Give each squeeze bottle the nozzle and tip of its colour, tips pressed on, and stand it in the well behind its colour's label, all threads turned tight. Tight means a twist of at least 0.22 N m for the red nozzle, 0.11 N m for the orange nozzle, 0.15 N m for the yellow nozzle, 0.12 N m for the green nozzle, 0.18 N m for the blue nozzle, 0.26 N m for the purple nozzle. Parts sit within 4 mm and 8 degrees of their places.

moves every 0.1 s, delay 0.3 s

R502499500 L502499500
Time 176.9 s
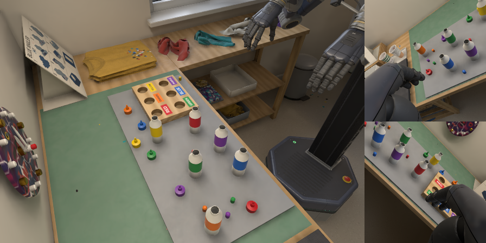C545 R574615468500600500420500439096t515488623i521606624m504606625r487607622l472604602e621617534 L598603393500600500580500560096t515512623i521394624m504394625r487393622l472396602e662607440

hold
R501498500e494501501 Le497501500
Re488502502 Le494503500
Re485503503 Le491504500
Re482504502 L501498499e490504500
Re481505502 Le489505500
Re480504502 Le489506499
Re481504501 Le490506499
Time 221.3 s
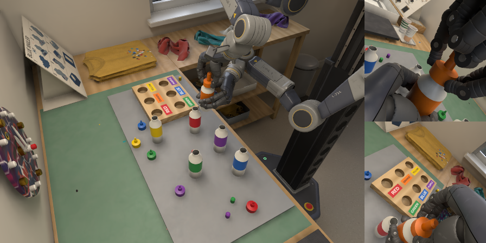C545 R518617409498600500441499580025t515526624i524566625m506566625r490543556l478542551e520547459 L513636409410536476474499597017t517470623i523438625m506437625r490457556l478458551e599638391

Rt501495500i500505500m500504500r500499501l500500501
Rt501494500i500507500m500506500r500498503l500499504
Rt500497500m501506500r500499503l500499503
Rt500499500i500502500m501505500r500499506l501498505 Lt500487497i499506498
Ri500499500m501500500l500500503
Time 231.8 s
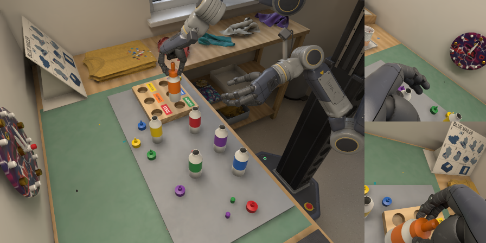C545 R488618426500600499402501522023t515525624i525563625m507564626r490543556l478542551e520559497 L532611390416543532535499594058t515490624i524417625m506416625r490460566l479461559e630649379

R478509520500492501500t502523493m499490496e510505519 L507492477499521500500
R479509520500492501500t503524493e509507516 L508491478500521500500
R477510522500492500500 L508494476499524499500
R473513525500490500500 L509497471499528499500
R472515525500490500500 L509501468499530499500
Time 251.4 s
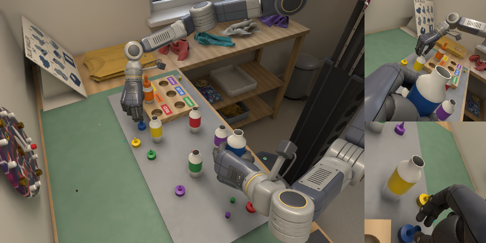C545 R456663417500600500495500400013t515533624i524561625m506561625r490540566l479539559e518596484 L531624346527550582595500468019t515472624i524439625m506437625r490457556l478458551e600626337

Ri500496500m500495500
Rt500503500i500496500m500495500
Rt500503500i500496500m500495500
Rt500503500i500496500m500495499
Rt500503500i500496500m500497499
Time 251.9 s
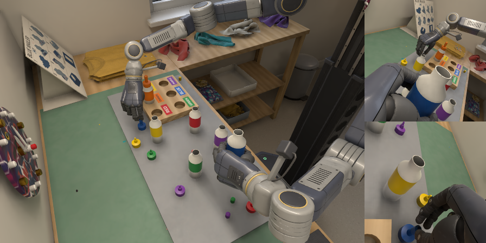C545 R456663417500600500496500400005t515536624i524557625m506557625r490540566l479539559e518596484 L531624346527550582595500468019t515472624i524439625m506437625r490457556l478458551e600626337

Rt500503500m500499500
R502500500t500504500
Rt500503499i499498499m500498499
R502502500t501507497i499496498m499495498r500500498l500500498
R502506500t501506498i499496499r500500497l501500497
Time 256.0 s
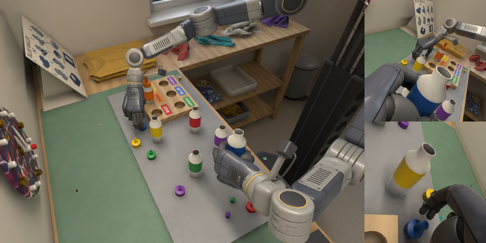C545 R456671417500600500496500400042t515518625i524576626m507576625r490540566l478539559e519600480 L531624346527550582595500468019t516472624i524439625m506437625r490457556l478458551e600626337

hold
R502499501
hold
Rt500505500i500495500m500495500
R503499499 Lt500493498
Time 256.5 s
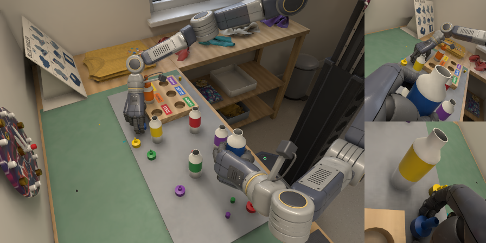C545 R456676417500600500496500400042t515518625i524576626m507576625r490540566l478539559e519602477 L531624346527550582595500468019t517472624i524439625m506437625r490457556l478458551e600626337

Rt500505500i500495500m500495500
R503499500t500505500i500495500m500495500
Rt500505500i500495500m500495500
R502499500t500505500i500494500m500495500
Rt500500499i500494500m500501500
Rt501510498i500496499m500497499
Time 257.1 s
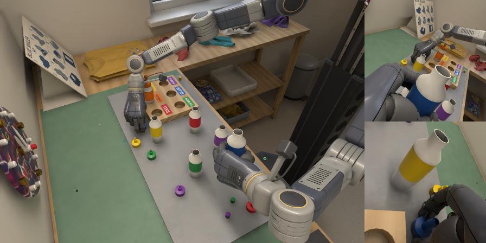C545 R456676417500600500496500400031t515524625i523569626m507569625r490540566l478539559e519602477 L531624346527550582595500468019t517472624i524439625m506437625r490457556l478458551e600626337

Rt502523493i499491497m499491496r500500498l501501498
Rt503532489i498487495m499486494r500500497
R502495500t503524492i498489496m499489496r500500497l501501497
R503481500t503524492i498487496m500488496r500500497
R505465501500498500500r500500497l500500498
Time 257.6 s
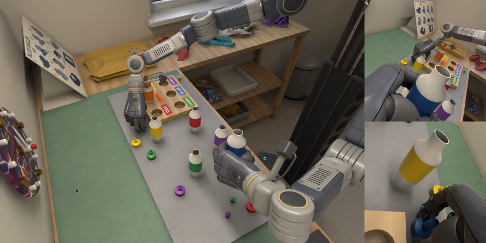C545 R456676417500600500496500400025t515526624i524566626m506567625r490540565l478539559e519602477 L531624346527550582595500468019t517472623i524439625m506437625r490457556l478458551e600626337

R510453500500495500500t503525492r500500497l500500498e496478519
R517448498500492500500m500487495r500500497l500500498e496473520 L501500504t499493499
R524448497500489500500t503526491i497486495r500501497l500501498e497475517 L498502516501500500500e504505502
R530451497500486500500t504530489i497484495m499485494l500501498e499478514 L496505530502501500500e506509507
R534454497500483499500t504533487i497483494m499484493r500501498l500501498e499480510 L494507540502501501500e504512515
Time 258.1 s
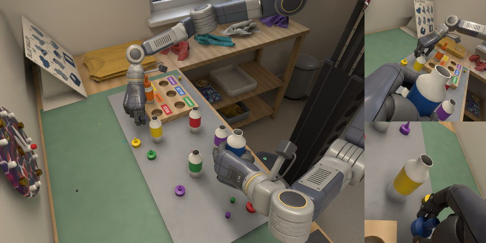C545 R458663417500600500499500400024t515527624i524566625m506567625r490540560l479540555e518596485 L531624346528550582595500468019t517472623i524439625m506437625r490457556l478458551e600626337

R538458496500481499500l500501498e499483506 L492508547502501501500
R540462495500480500500r500501499e499484504 L492508549503501501500
R542464495500479500500e499486502 L492509549503501500500
R544465494500478499500e498486498 L492509549503501500500
R544467494500477499500r499501499e498485496 L492508548503501501500
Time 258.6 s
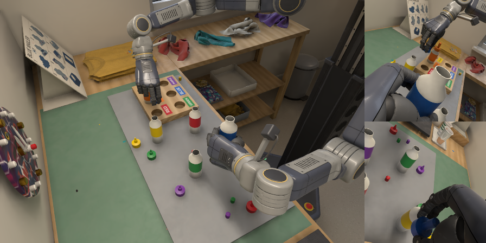C545 R475636415500600500527500404024t515527624i524566625m506566625r490541557l478542552e518584494 L528627363529548583594502467019t516472624i524439625m506437625r490457556l478458551e602631344

R544467493500477499500 L492508548503501501500
R545468494500477499500 L492508548502501500500
R545470494500478499500 L493509548502501500500t501491498i500504499m499506497
R542474494500479500500e497487488 L493508545503501500500i500503499
R532486495500484500500 L494507537t501490498i499504499m500507497
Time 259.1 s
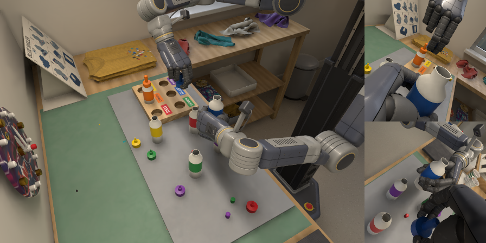C545 R498618412500600500564500423024t515527624i524566625m506566625r490543556l478542551e518575495 L523632390530544585593504464019t516472624i524439625m506437625r490457556l478458551e602637355

R520498497500491499500 L496504527501500500500t501488497i499504499
R510502499500496499500 L498502514t501487497i499505499m500508497
Lt500493499i500502500m499506498
hold
L502499499i500503499
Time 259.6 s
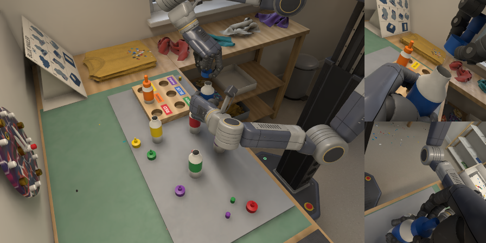C545 R517608410500600500586500448024t515527624i524566625m506566625r490543556l478542551e516571491 L519636412533541585593505462018t516472624i524439624m506437624r490457556l478458551e601639362

Lm500505498
hold
R501500499
hold
hold
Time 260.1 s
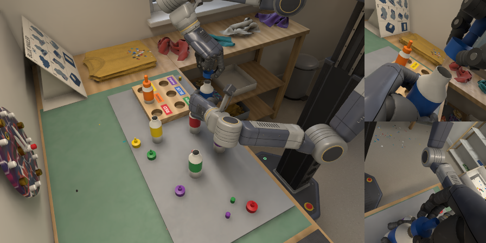C545 R517608410500600500586500449024t515527624i524566625m506566625r490543556l478542551e516572490 L519636414532540586593505463019t516472624i524439625m505437625r490457556l478458551e601639362

R501500500
R501503500499500500500 L502499500501500499500
R501508500499499500500 L503499501502501499500
R501511500499495500500 L502499501501503499500
R502511499500491500500 L501499500500506500500
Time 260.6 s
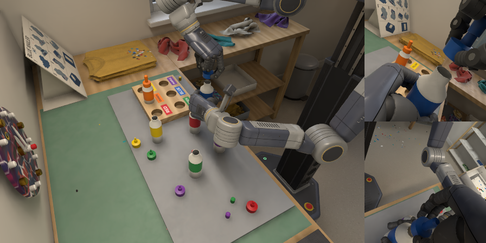C545 R517609409500600500586500449024t515527624i524566625m506566625r490543556l478542551e516572490 L519636414532540586593505463019t516472624i524439625m506437625r490457556l478458551e601639362

R501509499500484501500e496501484 L501500499500510500500
R501506499500477501500e495498478 L502500499500514500500
R502504499500473500500e495499472 L502499500500517500500t501491498m500506497
R502503499500471500500e496494470 L502499500500518500500t501492498
R501503500500472500500e498483473 L502499499500517500500t501490497i499503499
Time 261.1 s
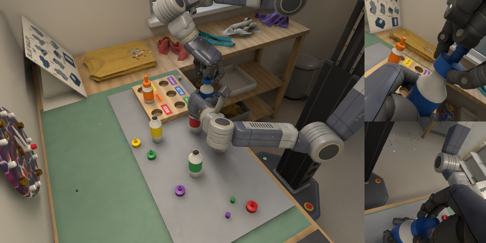C545 R517614409500600499594499467024t515527624i524566625m506566625r490543556l478542551e515575487 L519636414543539582588504452019t516472624i524439625m506437625r490457556l478458551e597636362

R502503500500475501500e500478478 L502499499500516500500t501489497i499504499m500507497
R502503500500481501500e501483483 L502499500500512500500t501491498i499503499
R502502500500490500500e501486488 L502498500500506501500t501490498i499504499
R502502500501507500500 L502498500500496501500t501488497i499505499m499508497
R502502500500524500500e501499520 L501498500499485500500
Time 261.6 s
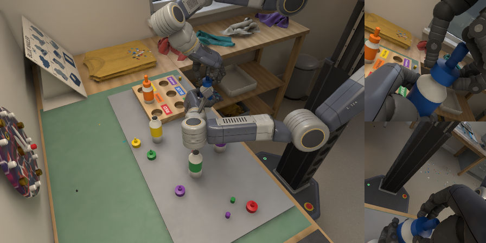C545 R517616409501600499599500517024t516527624i524565625m506566625r490543556l478542551e514569474 L520636413567538564568504427018t516471623i524440624m506437624r490457556l478458551e581622361

R502502501500538500500 L501499500499476500500
R502501501500548500500 L501498501500471500500m500507497
R502500501500551500500 L501498501500469500500
R501500501500552500500e514497549 L500498501500468500500
R501500501499552500500e518488546 L500498500500469501500
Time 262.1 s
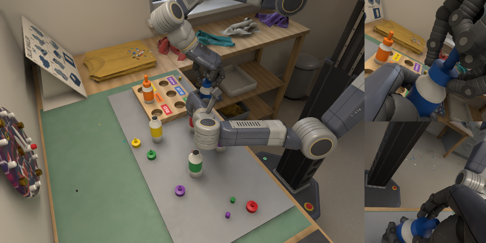C545 R517617409500600499598500481024t515527624i524565625m506566624r490543556l478542551e515565480 L520636413550539578583504445018t515471623i523440625m505438624r490457556l478458551e589630361

R502500501499551500500e520488541 L501498500500469501500
R502501500500549500500e517499534 L501498500500471500500
R502501500500545500500e513507526 L501498500501473500500
R501500500499542500500e510507518 L500498499500474501500
R502500499499540500500e507502512 L500498499500476501500
